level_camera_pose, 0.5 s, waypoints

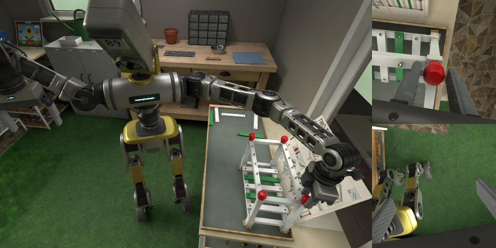R -445 371 432, 0 100 0, -97 0 -22, 110. L 383 591 312, 0 100 0, -25 0 -97, 35. Base. Camera 844, -1 66 76, 100 1 0
R389593358500600500403500478110 L596648328500600500475500403035 B500500500

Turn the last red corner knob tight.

L596648328500600500580500440035
